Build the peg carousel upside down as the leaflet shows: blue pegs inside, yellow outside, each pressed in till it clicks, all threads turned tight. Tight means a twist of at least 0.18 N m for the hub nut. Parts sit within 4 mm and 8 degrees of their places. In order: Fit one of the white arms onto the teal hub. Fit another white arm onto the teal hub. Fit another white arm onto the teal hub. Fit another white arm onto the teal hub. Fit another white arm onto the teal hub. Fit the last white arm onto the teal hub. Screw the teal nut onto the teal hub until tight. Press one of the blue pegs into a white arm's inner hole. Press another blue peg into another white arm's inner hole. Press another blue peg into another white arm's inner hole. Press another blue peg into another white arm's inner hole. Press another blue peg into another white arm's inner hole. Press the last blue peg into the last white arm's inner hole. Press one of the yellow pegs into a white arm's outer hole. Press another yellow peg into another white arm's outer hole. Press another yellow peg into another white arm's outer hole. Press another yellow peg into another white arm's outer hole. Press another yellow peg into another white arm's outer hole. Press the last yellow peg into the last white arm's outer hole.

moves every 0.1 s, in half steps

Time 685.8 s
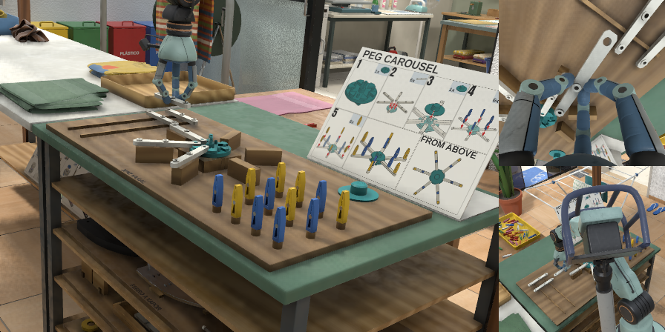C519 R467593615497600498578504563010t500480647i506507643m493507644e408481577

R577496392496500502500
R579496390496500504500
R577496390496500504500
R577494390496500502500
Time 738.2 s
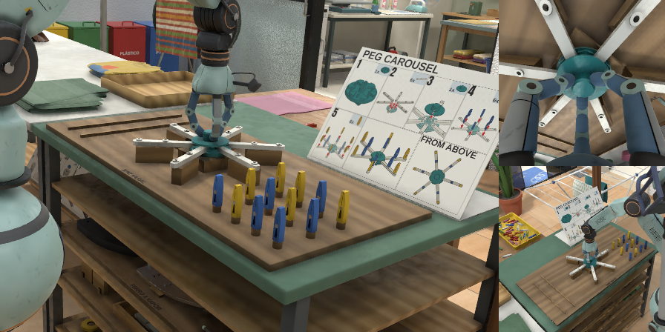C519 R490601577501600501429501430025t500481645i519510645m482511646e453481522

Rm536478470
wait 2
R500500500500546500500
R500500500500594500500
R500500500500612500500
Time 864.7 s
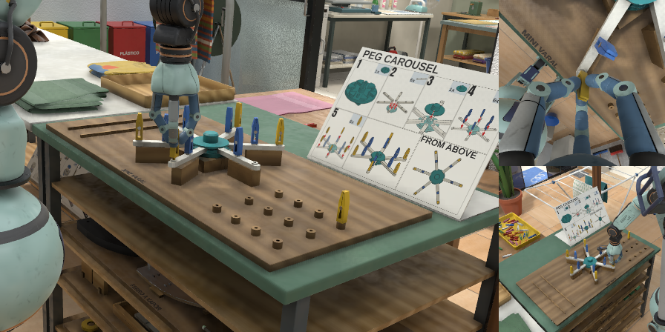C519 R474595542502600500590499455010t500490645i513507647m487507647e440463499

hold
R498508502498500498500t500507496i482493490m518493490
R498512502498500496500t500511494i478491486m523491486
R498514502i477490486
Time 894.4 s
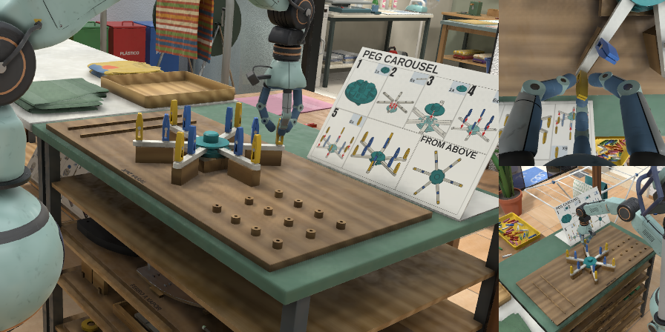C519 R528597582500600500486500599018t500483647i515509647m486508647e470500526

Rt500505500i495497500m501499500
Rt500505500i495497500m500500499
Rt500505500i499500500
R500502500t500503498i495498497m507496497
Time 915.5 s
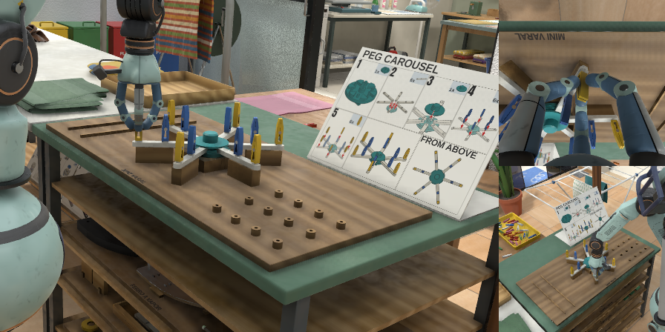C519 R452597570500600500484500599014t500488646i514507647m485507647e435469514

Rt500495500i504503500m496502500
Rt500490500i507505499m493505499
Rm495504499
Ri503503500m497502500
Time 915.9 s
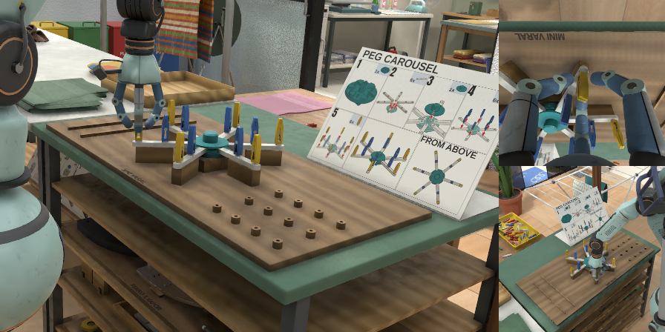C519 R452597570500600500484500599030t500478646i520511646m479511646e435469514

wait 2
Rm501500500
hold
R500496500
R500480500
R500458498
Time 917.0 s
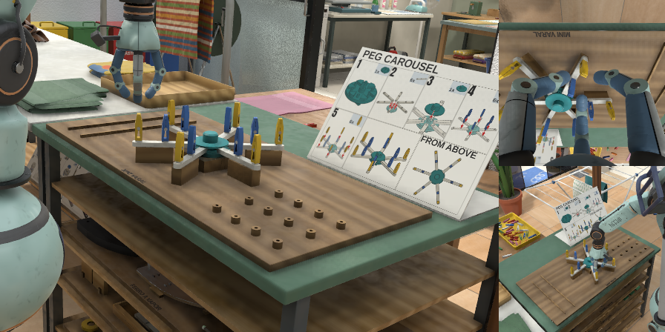C519 R451577567500600500483500599044t500469647i525515647m475515647e430461501

R474416429
R470430417
R470440415i502501500m498501500
R472448423
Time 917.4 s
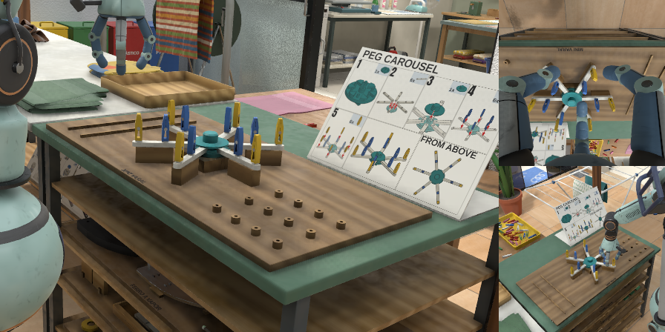C519 R445561551500600501483499599066t500459646i535520647m465520647e422455478

R480460441
R487474460
R493486480
hold
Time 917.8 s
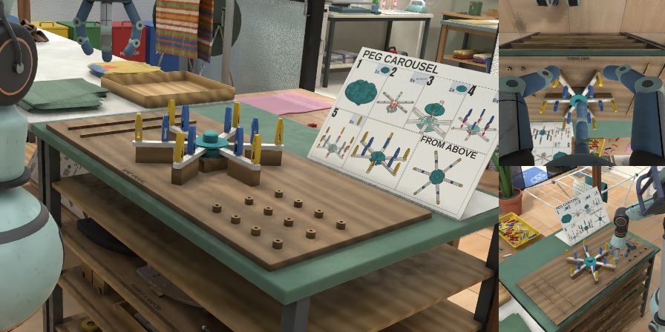C519 R442554542500600501483500599066t500459646i536520647m464521647e418454466

R500500500
hold
R502504502t500506500i495497500m505497500
R508516518t500512500i489494500m511494500
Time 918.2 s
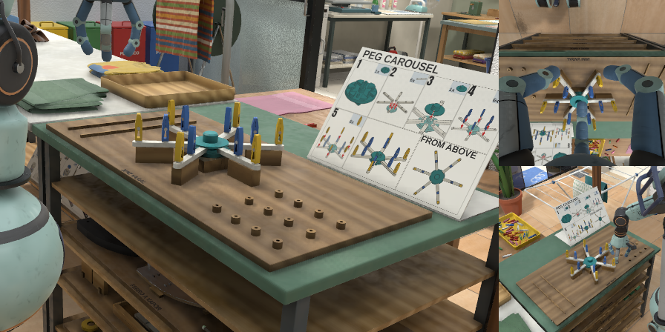C519 R442555542500600500484500599064t500460646i535520647m465520647e418454466

R513532536t500512500i489494500m511494500
R520550557t500512500i489494500m511494500
R524560567t500503500i496498499m504497499
R526564571t500506498i492495497m508495497
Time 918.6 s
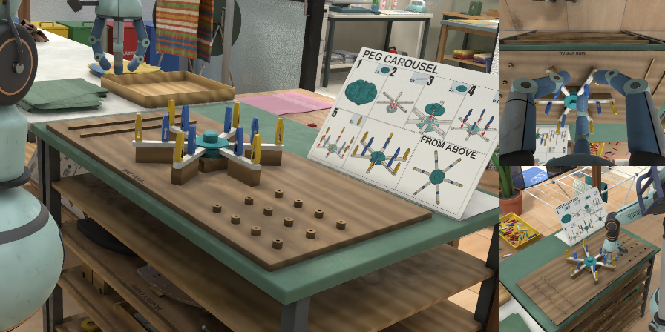C519 R446565552500600499483501599036t500474646i523513647m477513647e424456482

R526566571502498500500t500501499i498499499m502499499
R526568569t500505499i494497498m506497498
R522568565502498498500t500500501i501501501m499501501
R515562542502498498500t500501500i498499500m502499500
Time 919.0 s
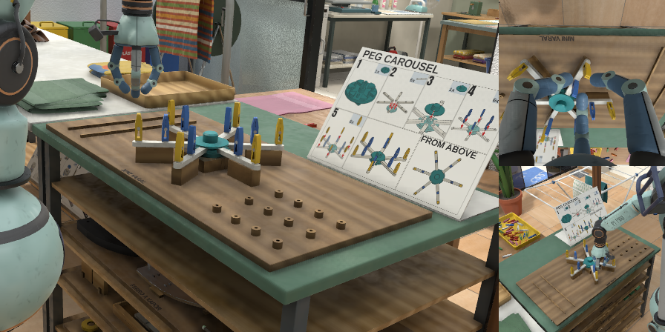C519 R452579567500600499482501598027t500477645i518511645m482511645e431462502

R506552518t500498501i503501502m497501502
R502530504t500502499i497498499m503498499
Rt500498501i502501501m498501501
Rt500500501
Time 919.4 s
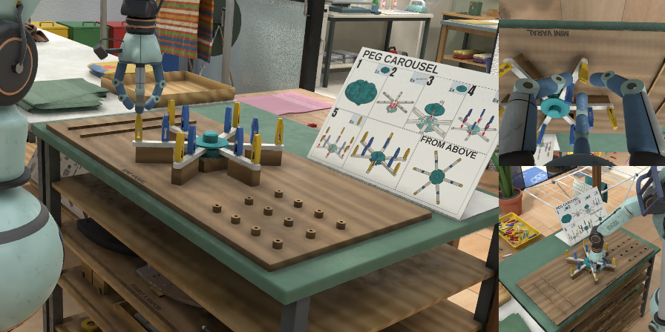C519 R452587569500600500482500598027t500477646i518511646m482511646e433465508

hold
R500504500
R500520502
R498538502500502500500t500504500i497498500m503498500
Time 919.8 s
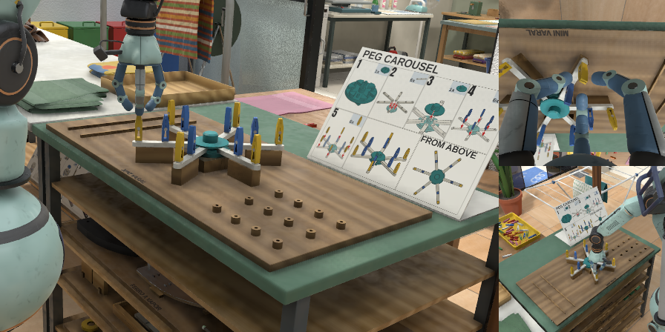C519 R452588569500600500482500598031t500477647i520512647m480512647e433465509

R500544502t500504499i496498499m504498499
R500540500t500503500i497498500m503498500
R500524498t500504498i496498498m504498498
Rt500499500i501500500m499500500
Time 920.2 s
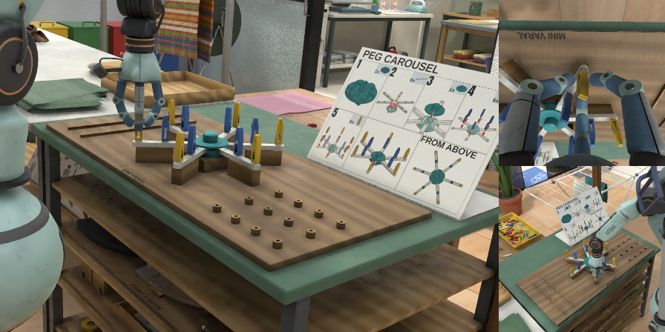C519 R452596570500600500483500598022t500481646i517510646m483510646e435468514

R500500500t500499501i500500501m500500501
Rt500503501i498499501m502499501
hold
Rt500505500i496498500m504498500
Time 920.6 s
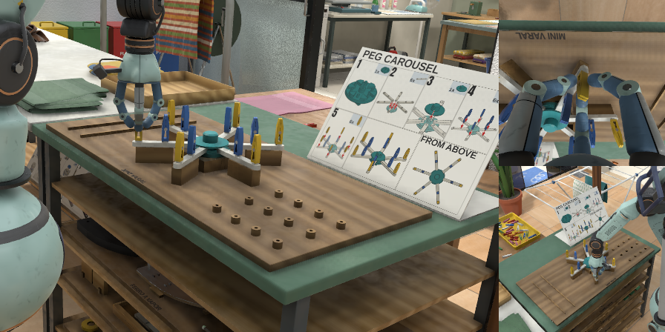C519 R452596570500600500483500598018t500484647i515509647m485509647e435468514

Rt500505500i496498500m504498500
Rt500505500i496497500m501500500
Rt500505500i500500499m500500499
Rt500501500i498499499m502499499
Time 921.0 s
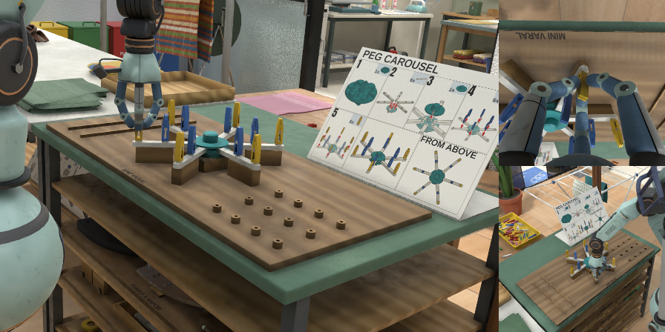C519 R452596570500600500483500598014t500489647i514508647m485509647e435468514

Rt500504498i493496497m508495497
Rt500506496i488494494m513493494
Ri489495495m511494495
hold
Rm510496495
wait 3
R500500502
hold
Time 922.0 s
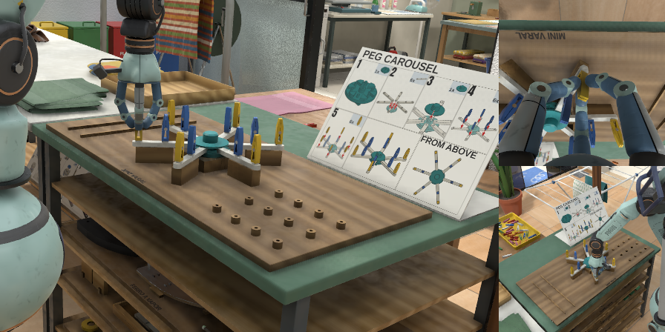C519 R452596570500600500483500598011t500490646i513506647m487507647e435468514

R500500504
hold
R498500502
hold
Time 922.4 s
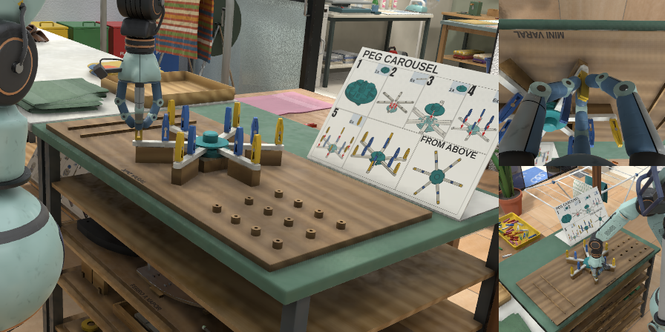C519 R452596570500600500483500599011t500490646i513506647m486507647e435469514

Ri489497495m511496495
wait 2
Rt500502499i495498498m506498498
Rt500499500i500499500m501500500
Rt500498500i502501500m498501500
Rt500496500i503502500m497502500
Rt500489500i508505499m492505499
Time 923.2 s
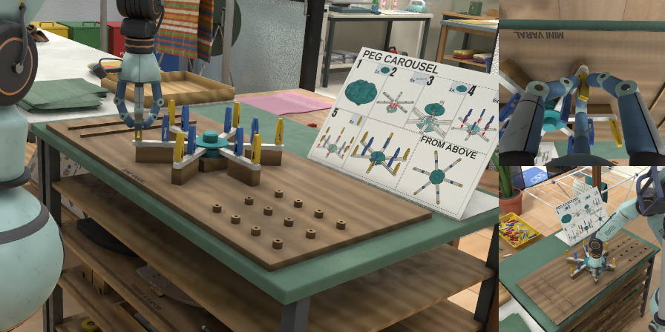C519 R452596570500600500483500599017t500486646i515508647m484508647e435469514

Rm492505499
Ri504503500m497503500
Rt500497500
hold
hold
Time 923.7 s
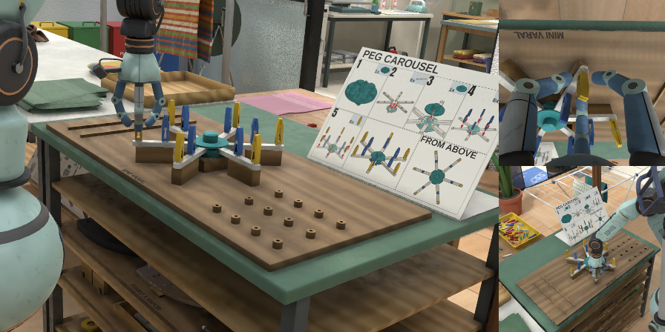C519 R452596570500600500483500598031t500477646i521512647m479512647e435469514

R500488500
R500468500
R502444502500506500500
R502426504500514500500
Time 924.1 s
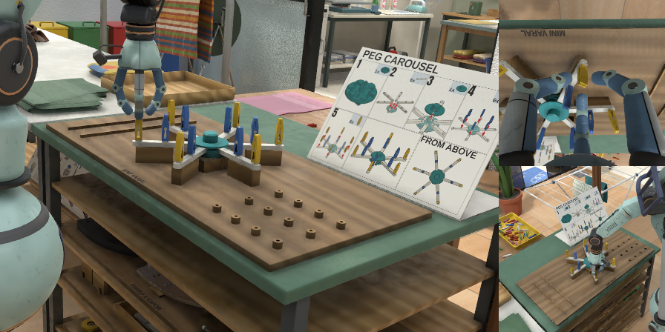C519 R452588571500600500486500599031t500476646i521512647m479512647e433466510

R507432524500528502500
R519460553500546502500
R528486575498558502500
R528498579498562500500
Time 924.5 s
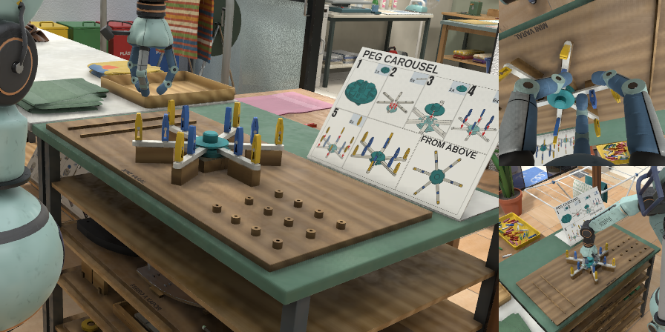C519 R457580583500600499521501598031t500476646i521512647m479512647e434467512

R526500577500562500500
R526500575502562500500
R528502575502560500500
R528508577502556500500
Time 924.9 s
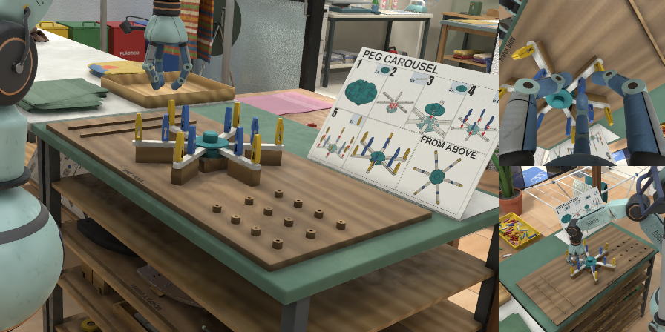C519 R463580599499600499563501578031t500476646i521512647m479512647e438476524

R522520563502544498500
R513534534502526498500
R504530512502512500500
R500516502
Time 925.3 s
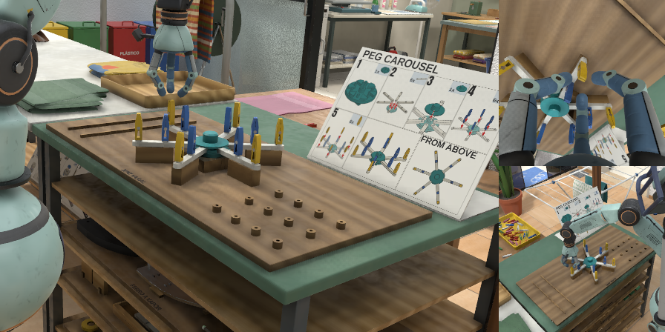C519 R465586606500600500576500565031t500476646i521512647m479512647e440484532

hold
hold
hold
R500522498
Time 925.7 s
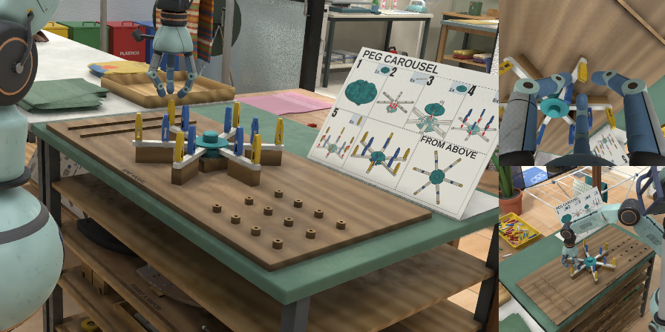C519 R465587606500600500576500565031t500476646i521512647m479512647e440484532

R500542498500502500500t500504500i497498500m503498500
R500548500t500503499i496498498m505497498
R500542502t500503500i497499500m503498500
R500526500t500502500i496498499m504498499
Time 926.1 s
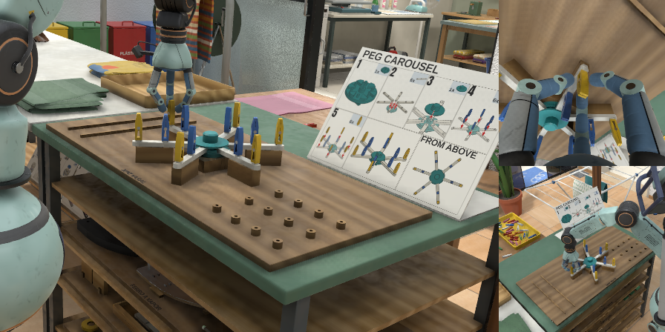C519 R465596606500600500576500565024t500480646i517510646m483510646e441487535

Rt500501501i500500501m500500501
Rt500502499i497498498m504498498
Rt500504501i497498501m503498501
hold
Rt500504501m498501501
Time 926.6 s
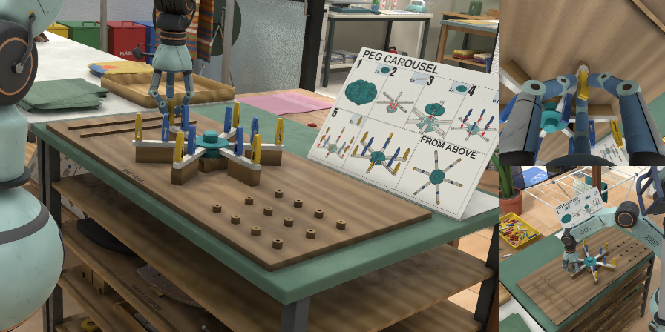C519 R465596606500600500576500565017t500484647i515508647m485508647e441488535

Rt500506500i500501500
Rt500506500
Rt500506500
Rt500506500
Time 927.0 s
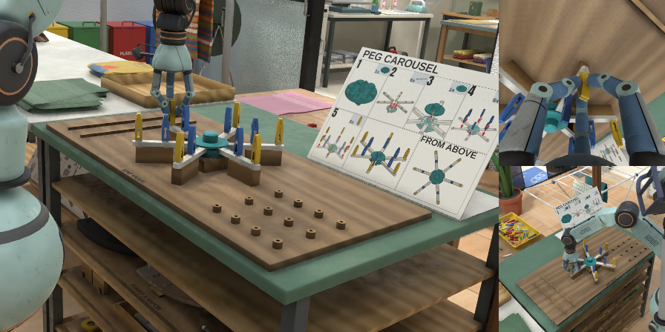C519 R465596606500600500576500565014t500490647i514509647m483509647e441488535

Rt500502499i499499499m502499499
Rt500505497i493495497m508496497
Rt500503500i496497500m505498500
Rt500501500i501500500m501500500
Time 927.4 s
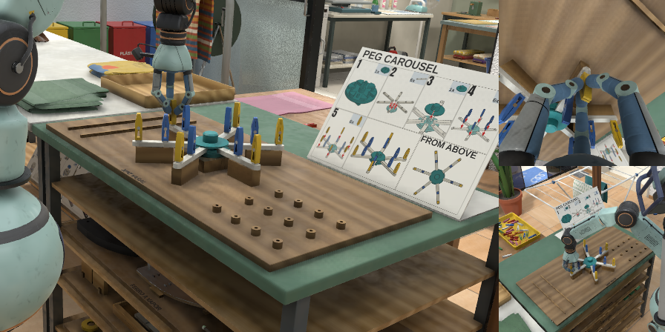C519 R465597606500600500576500565009t500494646i513507646m485508647e441488535

Rt500504497i496498497m505498497
Rt500507495i490495494m510495494
Rt500508495i488494493m512493493
Ri489494494
Ri490495495
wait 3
R502500502
hold
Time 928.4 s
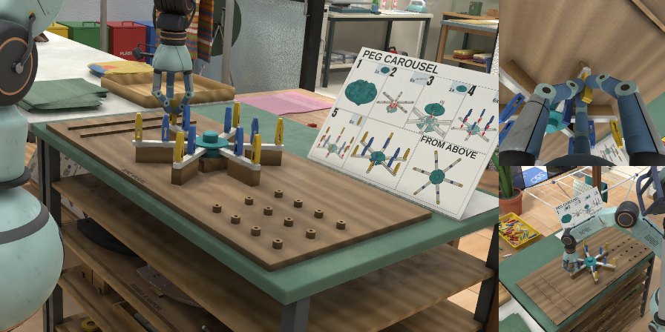C519 R465597606500600500576500565007t500495645i512507645m486507646e441488535

R504500502
R504500504
hold
hold
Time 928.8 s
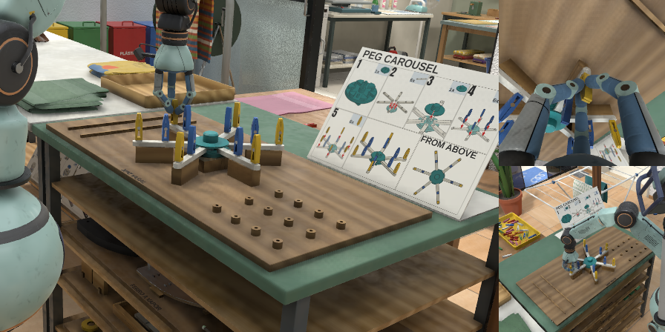C519 R466597606500600500576500565007t500495645i512507645m486507646e442488536

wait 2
R502500502i489496495m511496495
R504500504
hold
R502500502
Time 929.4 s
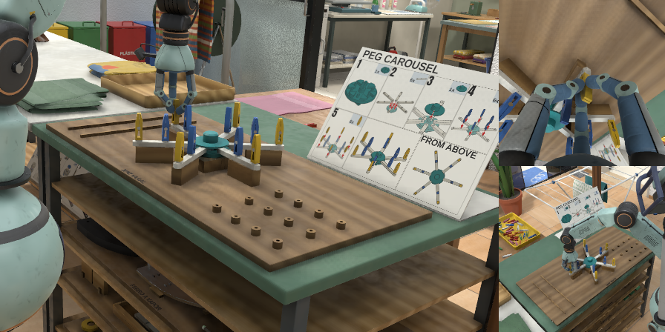C519 R466597607500600500576500565007t500496645i512507645m486507646e442489536

hold
hold
Rt500506497i490495495m512496494
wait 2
R502498500
hold
R502500502
R502500502
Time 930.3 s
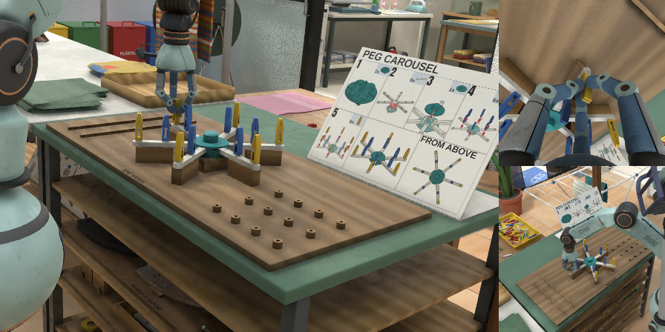C519 R467597607500600500576500565007t500496645i512507645m486507646e442489536

R502500502
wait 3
Rt500503499i495497498m506498498
Rt500499500i501500500m499500500
Rt500498500i502501500m498501500
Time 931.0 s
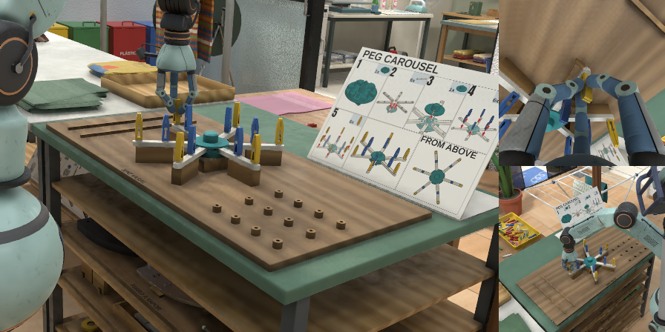C519 R467597607500600500576500565010t500494646i513508646m485508646e442489536

Rt500496500i503502500m497502500
Rt500483500i510506500m491506500
Rm491506500
Rt500488501i504502501m496503501
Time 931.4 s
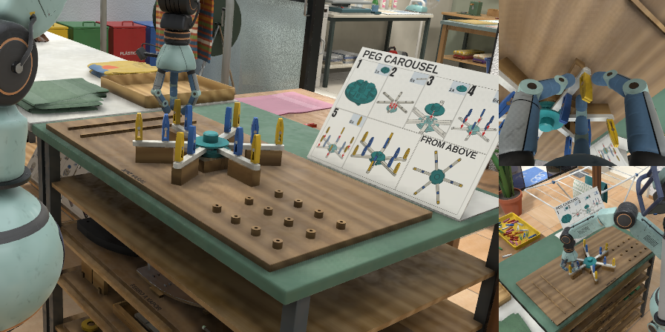C519 R467597607500600500576500565032t500479646i522513646m477513646e442489536

Rm502500501
hold
hold
R500486500
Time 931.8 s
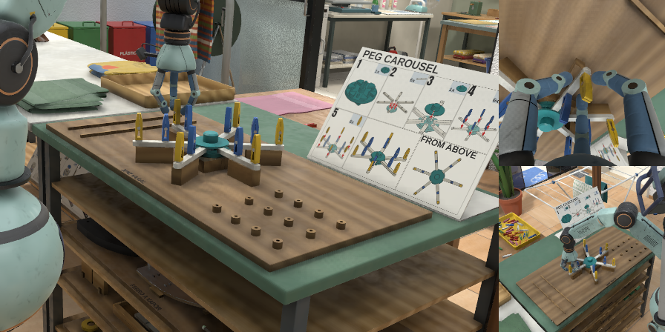C519 R467596607500600500576500565032t500477647i521512647m479512647e442489536

R500466500
R500440498
R498420496t500499500m499500500
R493406480t500487500i511506500m489506500
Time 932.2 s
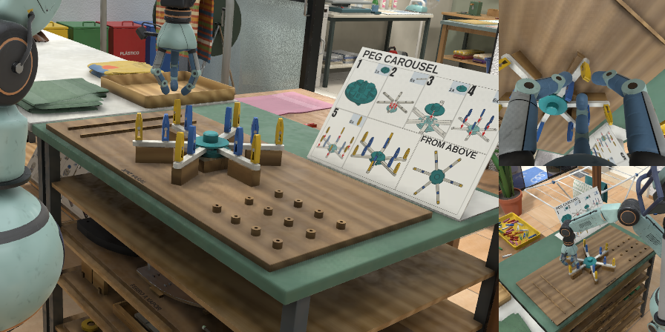C519 R467582607500600500576500565033t500476647i521512647m479512647e441484532

R485402460t500482500i515509500m485509500
R478408437
R470424421
R470436417
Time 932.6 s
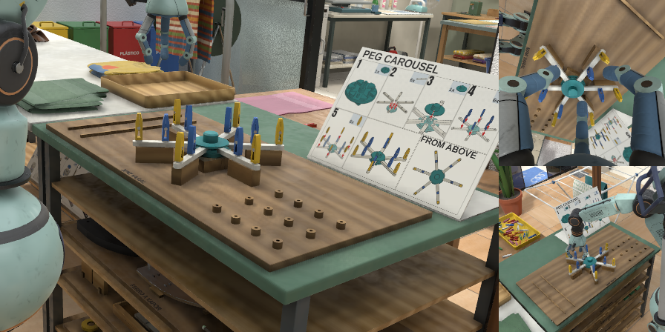C519 R461563593500600501576499565066t500459647i535520647m465521647e435471517

R472444421
R476456435
R481468451
R489482472
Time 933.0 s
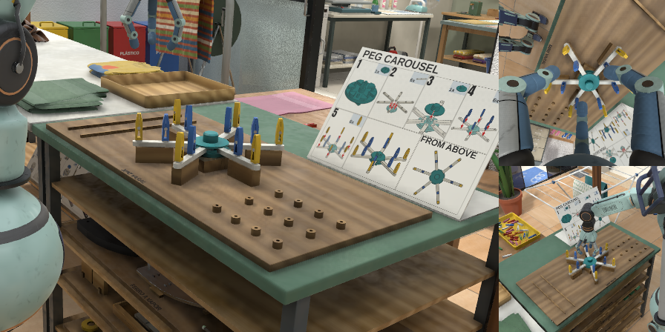C519 R457554580500600501576499565067t500458647i536521647m465521647e430462502

R496494490
hold
hold
R502502502t500502500i499499500m501499500
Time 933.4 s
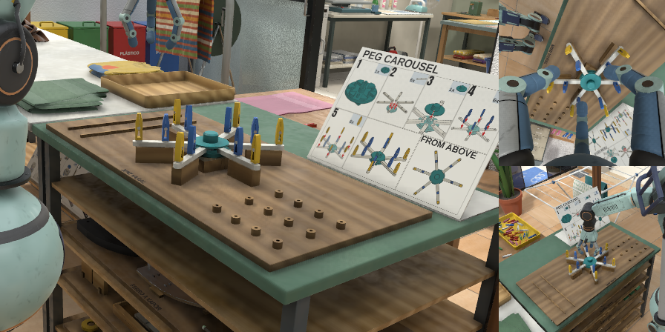C519 R456554579500600500576500565067t500459647i536521647m465521647e430462501

R508510514t500512500i489494500m511493500
R513522532500502500500t500512500
R519536551500504500500t500513500i489494500m511493500
R522544563500506500500t500503499i497498499m504498499
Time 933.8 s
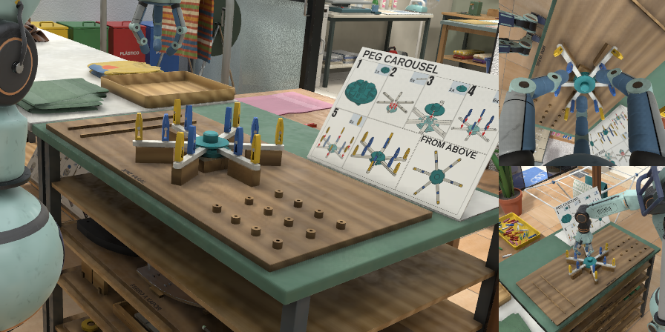C519 R460560587500600500578501563040t500472647i525515647m476514647e433465508

R526548567500506500500t500507498i492495497m508495497
R526548567502506500500t500502499i498498499m503498499
R526550567502508498500t500505499i494496498m506496498
R524552563502508498500t500501501i500500501m500500501
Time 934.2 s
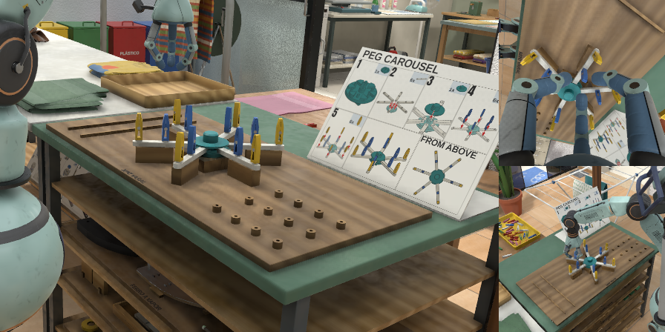C519 R466571602500600499581501559029t500477645i520511645m481510645e438476523

R519562551502506500500t500501500i498499500m502499500
R513568536502504500500t500499501i501501501m498501501
R508562518t500502499i497499499m503498499
R502546504502502498500t500499501i502501501m499501501
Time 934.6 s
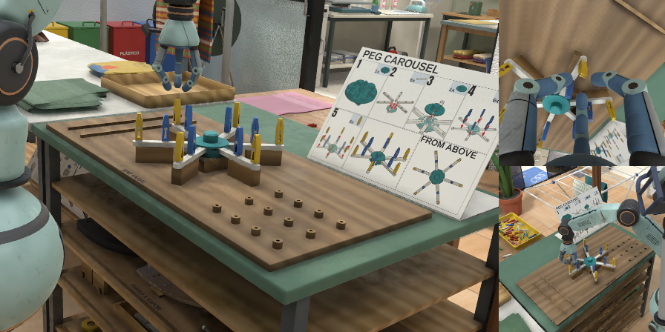C519 R468584608500600500582501557028t500477646i519511645m482510646e441485533

R500524500t500502499i497498499m503499499
Rt500499501i501501501m498502501
R500500500500500500500
Ri502501501
R500504500
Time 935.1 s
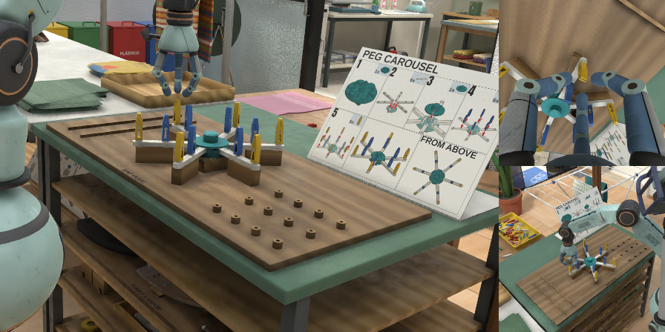C519 R468586608500600500583500556030t500476647i520512646m480512646e441486534

R500522500
R500540500500498500500t500504500i497498500m503498500
R500548502t500504499i496498499m504497499
R500542502t500503500i497498500m502498500
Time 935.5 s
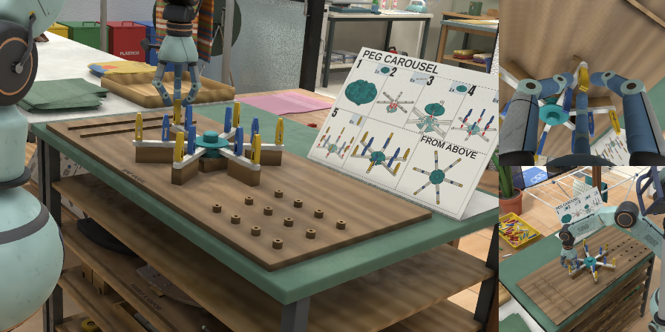C519 R468593608500600500582500557026t500479647i518511646m482510646e442489536

R500526500t500503499i497498499m504498499
Rt500499500i501500500m500501500
R500500498t500499500i501500500m499501500
Rt500504501i497499501m503498501
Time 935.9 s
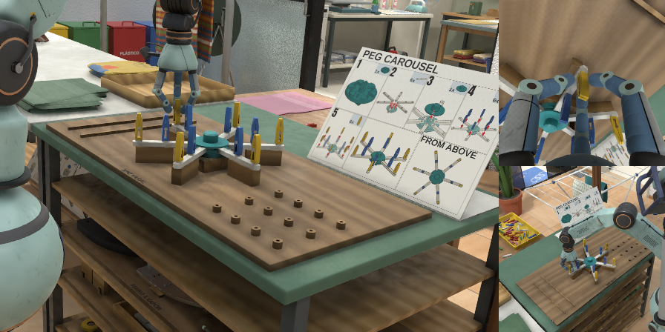C519 R468596608500600500582500557023t500480646i517510646m483510646e442490537

R500500500t500504501i497499501
Rt500505500i497498500
Rt500506500i496497500m501500500
Rt500506500i495497500
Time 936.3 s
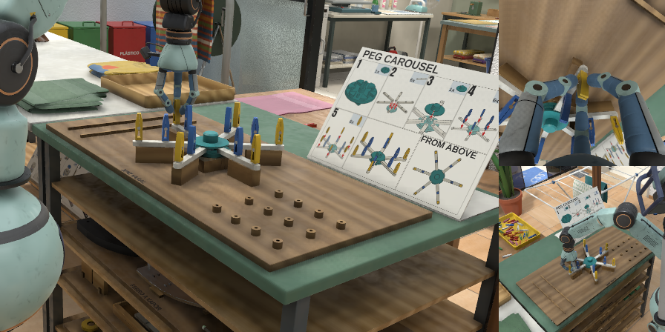C519 R468596608500600500582500557016t500486647i514508647m485508647e442490537

Rt500505500i500501500m500500499
Rt500501499i498499499m503499499
Rt500504497i493496496m508496496
Rt500507496i488493494m513493494
Ri489494495m511494495
Rt500506497i490495495
Ri490496495m510496495
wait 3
